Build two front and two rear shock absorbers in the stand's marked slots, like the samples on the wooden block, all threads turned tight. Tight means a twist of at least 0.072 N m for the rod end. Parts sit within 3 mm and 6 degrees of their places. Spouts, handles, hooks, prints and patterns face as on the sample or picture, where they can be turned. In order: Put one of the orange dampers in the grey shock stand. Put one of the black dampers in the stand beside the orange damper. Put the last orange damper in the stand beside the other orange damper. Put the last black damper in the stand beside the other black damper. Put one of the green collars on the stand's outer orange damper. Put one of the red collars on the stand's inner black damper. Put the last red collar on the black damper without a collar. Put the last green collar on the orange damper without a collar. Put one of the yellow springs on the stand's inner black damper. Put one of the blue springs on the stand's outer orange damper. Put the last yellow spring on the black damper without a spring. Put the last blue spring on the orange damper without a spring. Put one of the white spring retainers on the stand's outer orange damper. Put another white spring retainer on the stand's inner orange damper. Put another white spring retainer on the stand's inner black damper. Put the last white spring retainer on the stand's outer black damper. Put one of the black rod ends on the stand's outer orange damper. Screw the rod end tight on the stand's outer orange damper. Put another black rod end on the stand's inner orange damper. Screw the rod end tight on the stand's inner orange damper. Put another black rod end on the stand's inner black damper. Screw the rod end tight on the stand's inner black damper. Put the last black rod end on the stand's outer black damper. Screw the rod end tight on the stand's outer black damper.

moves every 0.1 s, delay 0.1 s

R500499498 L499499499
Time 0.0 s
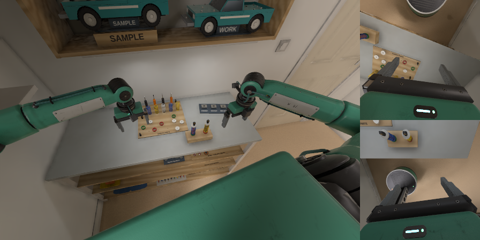C550 R566630353500600500593500537110e643578302 L445633350500600500407500463110e377568287 E478550

B501498497
B505492488
B510484475
B515476463
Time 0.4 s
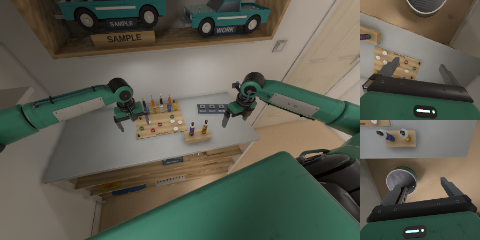C550 R567630354501600500593499537110e645579303 L446632351500600500407500463110e379568289 E478550

B519469452
B523462442
B525456434
B527452428
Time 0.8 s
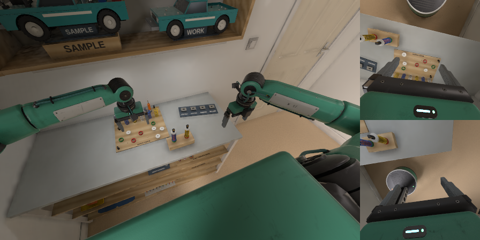C550 R566630353500600500593500537110e644578302 L446633350500600500407500463110e378568287 E478550

B528449423
B529448420
B529448420
B529449422
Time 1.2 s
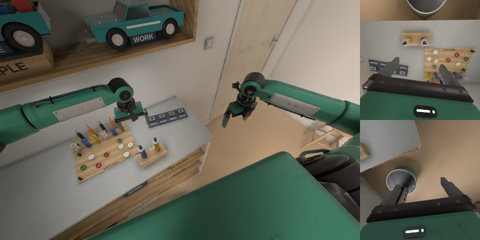C550 R566630353500600499593500537110e644578301 L446633350499600500407499463110e377568287 E478550

B528452427
B525456433
B522462441
B519468451
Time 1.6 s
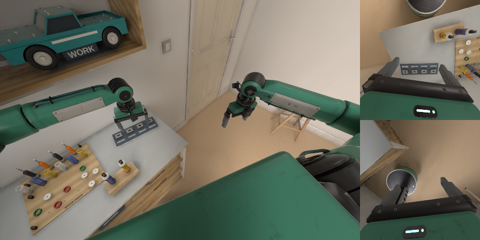C550 R566631352500600499593500537110e643578300 L445633349499600500407499463110e376568286 E478550

B515475461
B511483473
B506491486
L498499497
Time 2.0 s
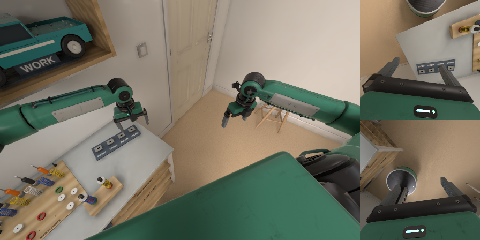C550 R565630352500600500593500537110e642578301 L445632349499600500407499463110e375568286 E478550

hold
hold
hold
hold
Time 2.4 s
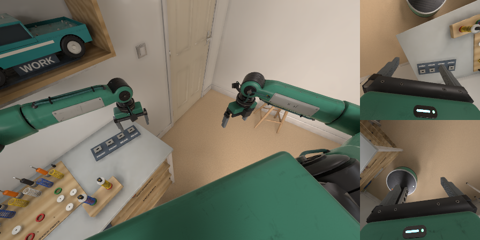C550 R566630353500600500593500537110e644578302 L446632350500600500407500462110e377568288 E478550

hold
hold
hold
hold
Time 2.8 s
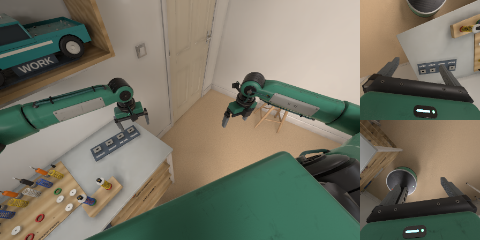C550 R566630353500600500593500537110e643578302 L445633350499600500407499463110e377568287 E478550

hold
L500500499
R500503499e498507501 L500503499e502504501
R500508498e498513501 L499508498e501510501
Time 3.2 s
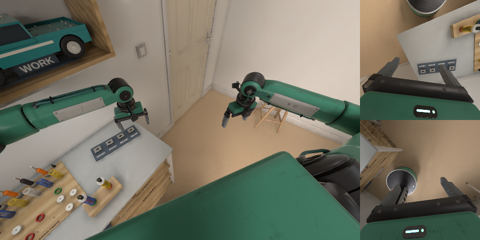C550 R566631353500600500593500537110e643579302 L445633350499600500407499463110e377568287 E478550

R500514498e499520501 L499514498e501516501
R499519498e499525501 L499519498e501521501
R499523499e498526501 L500524499e502524501
R500524499e498524501 L500524499e502523501
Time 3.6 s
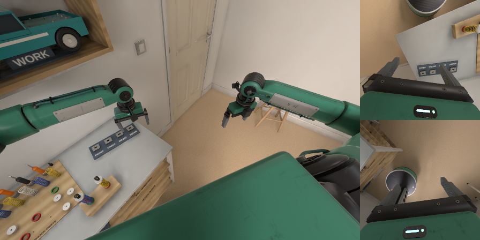C550 R566631353500600500593500537110e643579302 L445633350499600500407500463110e377569287 E478550

R500522498e499523501 L499522499e502522501
R500519498e499524501 L499519498e501521501
R499519498e499525501 L499519498e501522501
R500520498e498526501 L500520498e501522501
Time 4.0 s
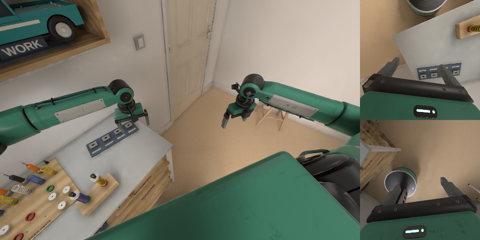C550 R566632353500600500593500537110e643579302 L445634350499600500407499463110e377569287 E478550

R500520499e499525501 L500521499e502522501
R500521499e498525501 L500521499e501522501
R500519498e498524501 L499519499e501521501
R499519498e499524501 L499519498e501521501
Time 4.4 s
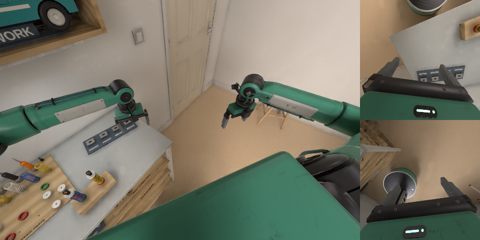C550 R566632353500600500593500537110e643579301 L445634350499600500407499463110e377569287 E478550

R499520498e499524501 L499520498e501522501
R500520499e499525501 L500520498e501522501
R500520499e499526501 L500521499e501523501
R500521499e499526501 L500522499e501524501
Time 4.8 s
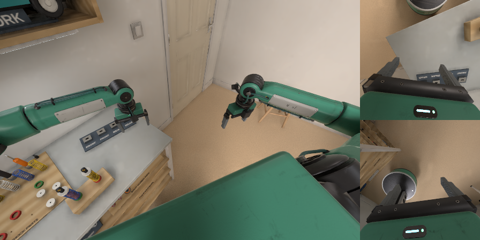C550 R566632353500600500593500537110e643579302 L446634350499600500407499463110e377569287 E478550

R500521498e499526501 L499522499e501524501
R500518498e499525501 L499518499e501521501
R499513498e499522502 L499512499e501517501
R499506499e498514502 L499506499
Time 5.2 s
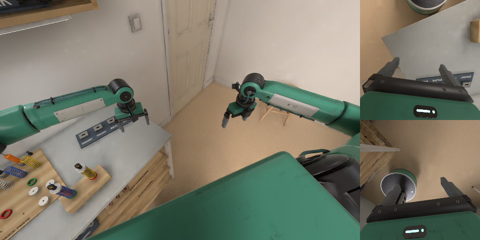C550 R566630353500600500593500537110e643578302 L445632350499600500407499463110e377568287 E478550

R500501499e499505501
Re499503500 L500500498
L500500498
hold
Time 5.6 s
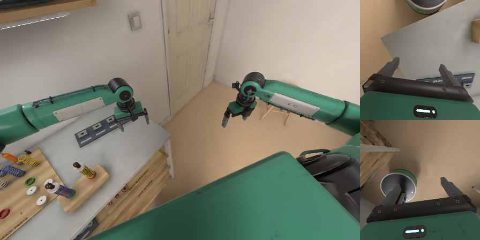C550 R566630353500600500593500537110e643579302 L445633350499600500407499463110e377568287 E478550

hold
E508499
E530495
E563490
E597484
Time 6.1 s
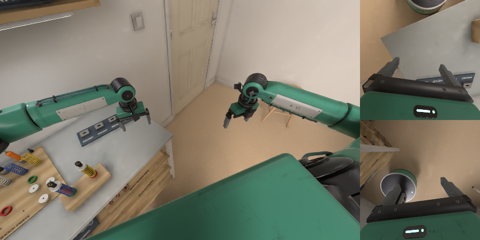C549 R573631349500600500595500531110e647579293 L453633353499600500405499468110e381568295 E482549

E623480
E635478
E632478
E613481
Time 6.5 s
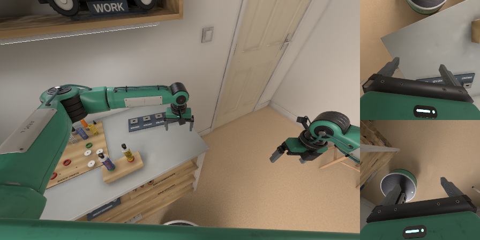C545 R621632298500600500598500482110e659581214 L517634360499600500402499518110e426570343 E510545

E581487
hold
hold
hold
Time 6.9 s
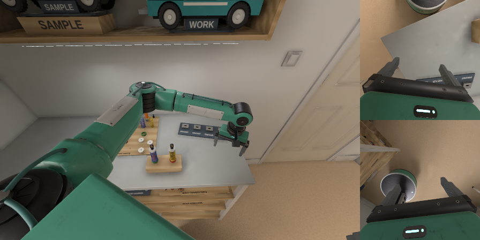C541 R637633253500600500587500450110e645582161 L560636346500600500413499549110e468571361 E530541

hold
hold
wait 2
L494498503
L487496508
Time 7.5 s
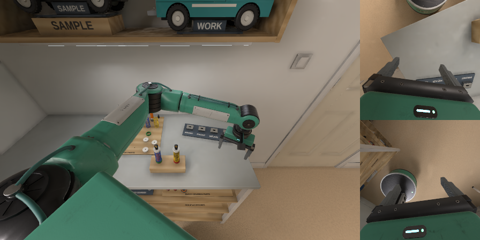C541 R637634252500600500586500449110e644582159 L561636346500600500414499551110e469571361 E531541

L476495518
L466495526
L456495534
L450494538e451493504
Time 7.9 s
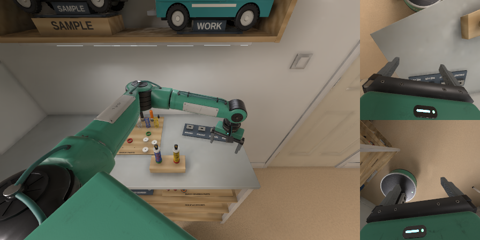C541 R637633252500600500586500449110e644582159 L548634356500600500414500551110e455570364 E531541

L447493541e449493501
L446493541e449495498
L446494540e454495496
L447494541e456495494
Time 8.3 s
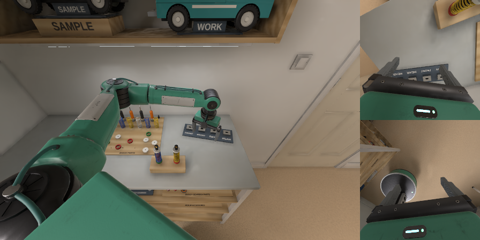C541 R638634252500600500586500449110e644582159 L526631373500600500414500551110e434567363 E531541

L447493542e458495492
L448493541e463496491
L447493541e465495490
L447493541500500500460
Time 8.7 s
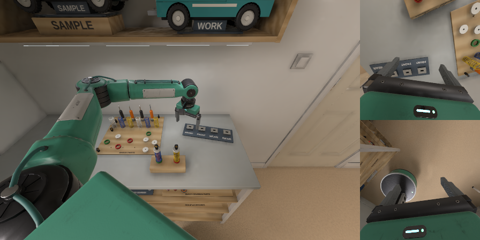C541 R638633252500600500586500449110e644582159 L504628391500600500414500551110e416565359 E531541

L447494541500500500460
L448494540500500500460
L447494541501499501460e483496493
L447493541501499501471e485495493
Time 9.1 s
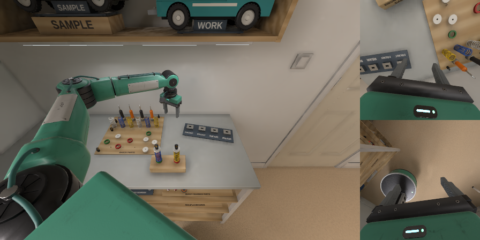C541 R638633252500600500586500449110e645582159 L482626408500600500414500550048e406564355 E531541

L447493541e488497494
L449494539500500500500e494500497
L453494536e498500499
L460495531e501498500
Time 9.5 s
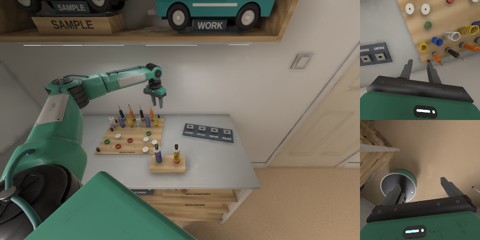C541 R638633252500600500586500449110e645582159 L461624425500600499414501550040e402563353 E531541

L470498523
L480501516
L489505509
L495507503
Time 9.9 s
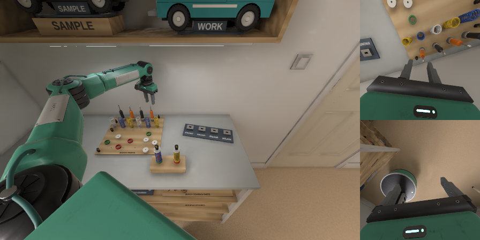C541 R638634252500600500586500449110e645582159 L451625433500600499414501550040e402564353 E531541

L498505500
L499502499
L500500499
hold
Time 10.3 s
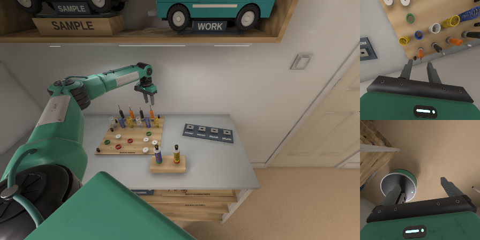C541 R638634252500600500586500449110e645582159 L451627433500600500414500550040e403564353 E531541

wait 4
L500498498
hold
L500498498
hold
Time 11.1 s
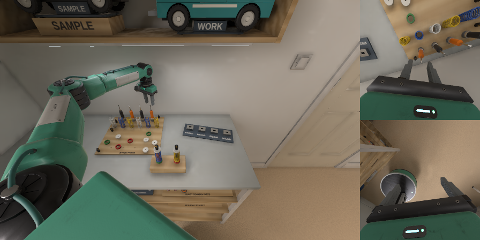C541 R638634252500600500586500449110e645582159 L451626433500600500414500550040e402564353 E531541

hold
L498505501
L497513503
L498523502
L499531501
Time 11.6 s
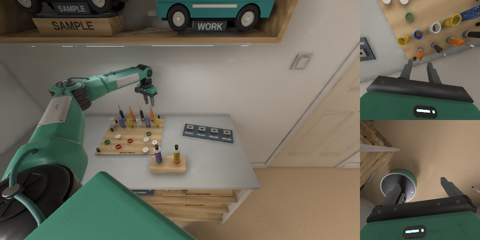C541 R638634252500600500586500449110e645582159 L450632434500600500414500550040e403566353 E531541

L499535499
L499533499
L500526499e508508504
L500519499
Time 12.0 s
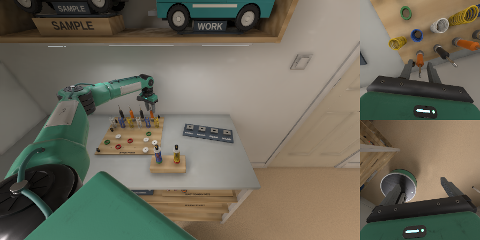C541 R638633251500600500586500449110e645582159 L450645434500600500414500550040e406571354 E531541

L499510499
L499505498
hold
L500500499
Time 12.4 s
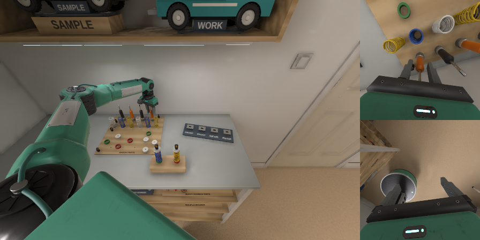C541 R638633252500600500586500449110e645582159 L450648434500600500414500550040e406572354 E531541

L500499499500500500460
L500499499
hold
hold
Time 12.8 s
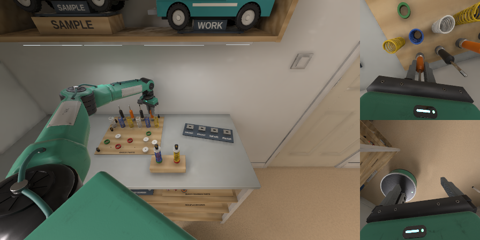C541 R638633252500600500586500449110e645582159 L450648434500600500413500550020e406572354 E531541

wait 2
L500492499
L500484499
L500474499
L499469499
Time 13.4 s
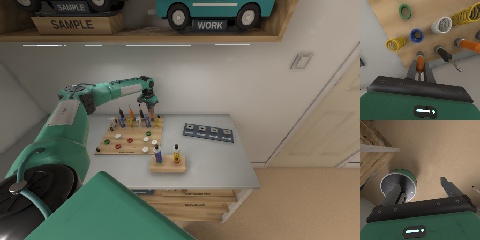C541 R638633251500600499586500449110e645582159 L450643434500600500414500550020e405570354 E531541

L499467500
L500471499
L500479499
L500487499
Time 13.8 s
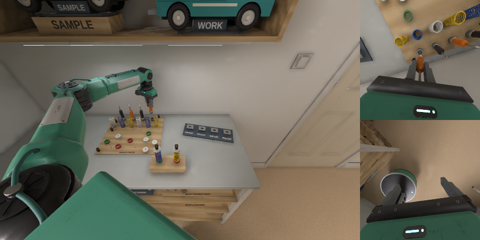C541 R638633252500600499586500449110e645582159 L450631434500600500414500550020e403566353 E531541

L500492499
hold
L499498499
hold
hold
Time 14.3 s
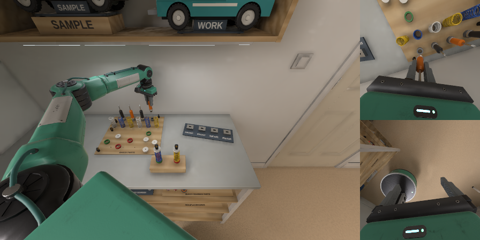C541 R638633252500600500586500449110e645582159 L450629434500600500414500550020e403565353 E531541

hold
L506497497500497500500
L514495495500492500500e507496504
L527493490501483500500e510496506
L539492486501475500500e513498506
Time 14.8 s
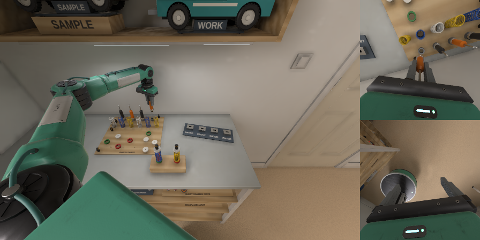C541 R638633251500600499586500449110e645581159 L454628433500600500410500543020e405564354 E531541

L551492482500467500500e520498509
L559492479500462500500e526497511
L563491478500460500500e531498513
L563489478500460500500e535497513
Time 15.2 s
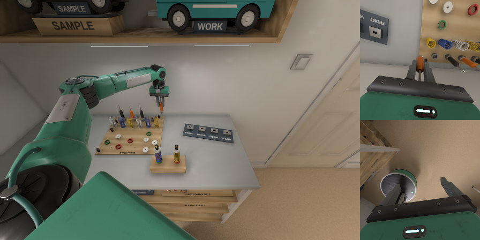C541 R638634251500600499586500449110e645582159 L476627425500600500400500495020e414564358 E531541

L561491478500459500500e537499512
L561489479500460499500e539498511
L555492481500464499500e538500509
L548493483500468499500e535500507
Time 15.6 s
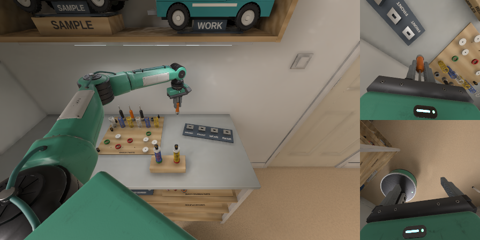C541 R638633251500600499586500449110e644582159 L502622417500600500419500442020e428562362 E531541

L535497487500476500500e527500504
L524501490500483500500e521502503
L512505495500490500500e514502502
L504506498
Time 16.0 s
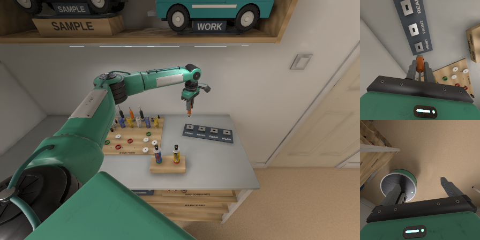C541 R638634251500600500586500449110e644582159 L516622412500600500441499419020e437563364 E531541

L500505499500499499500
L499503499
hold
hold
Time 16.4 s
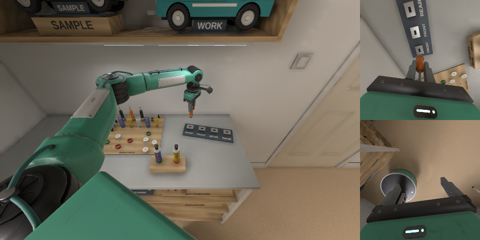C541 R638633251500600500586500449110e644582159 L517624412500600500443500418020e437563363 E531541

hold
hold
hold
L498499500
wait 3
L504500498500498500500
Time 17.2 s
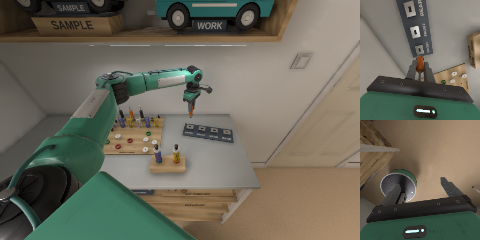C541 R638633251500600500586500449110e644582159 L517624412500600500443500418020e437563363 E531541

L511501496500495500500
L524506494501490500500
L536510491501485500500
L548514488500480500500
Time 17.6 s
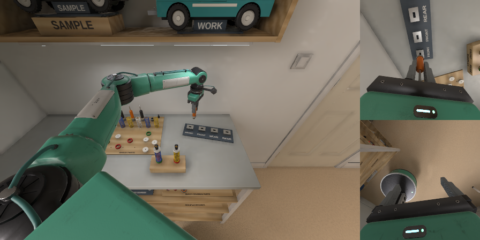C541 R638633251500600500586500449110e644582159 L526627410500600500455500411020e445565364 E531541

L555516487500477500500e555508498
L555517487500477500500
L548514489501480500500
L536513491501485500500
